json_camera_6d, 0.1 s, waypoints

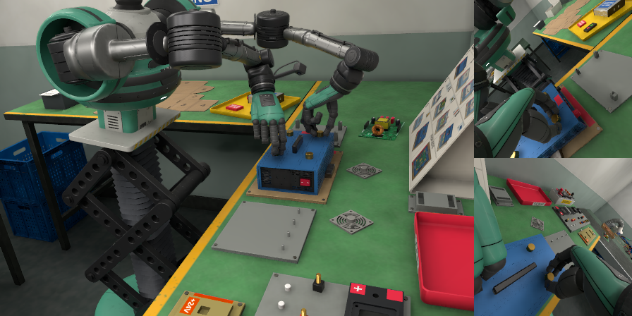R 96 -25 1017, 8 91 40, 11 39 -91, 13, tips 15 33 125, 24 61 126, 6 61 126, -10 40 66, -21 39 59. L 223 -73 1103, 9 91 41, 88 13 -47, 16, tips 15 -31 124, 23 -63 125, 6 -61 126, -10 -40 66, -21 -39 59. Base. Camera 492, -8 -91 -41
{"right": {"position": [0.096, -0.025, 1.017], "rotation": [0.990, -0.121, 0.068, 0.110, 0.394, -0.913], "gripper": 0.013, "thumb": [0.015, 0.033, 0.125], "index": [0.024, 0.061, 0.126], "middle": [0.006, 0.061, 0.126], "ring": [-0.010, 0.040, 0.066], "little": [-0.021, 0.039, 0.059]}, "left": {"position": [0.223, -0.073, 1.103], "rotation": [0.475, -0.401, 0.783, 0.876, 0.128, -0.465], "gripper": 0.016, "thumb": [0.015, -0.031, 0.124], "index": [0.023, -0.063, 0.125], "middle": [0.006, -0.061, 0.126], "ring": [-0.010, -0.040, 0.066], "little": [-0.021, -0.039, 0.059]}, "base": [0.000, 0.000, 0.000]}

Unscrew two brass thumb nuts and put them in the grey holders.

{"right": {"position": [0.097, -0.025, 1.017], "rotation": [0.966, -0.173, 0.190, 0.243, 0.374, -0.895], "gripper": 0.000, "thumb": [0.015, 0.035, 0.124], "index": [0.024, 0.056, 0.125], "middle": [0.006, 0.059, 0.125], "ring": [-0.010, 0.040, 0.066], "little": [-0.021, 0.039, 0.059]}, "left": {"position": [0.223, -0.073, 1.103], "rotation": [0.346, -0.416, 0.841, 0.934, 0.070, -0.349], "gripper": 0.010, "thumb": [0.015, -0.033, 0.124], "index": [0.023, -0.059, 0.125], "middle": [0.006, -0.059, 0.125], "ring": [-0.010, -0.040, 0.066], "little": [-0.021, -0.040, 0.059]}, "base": [0.000, 0.000, 0.000]}
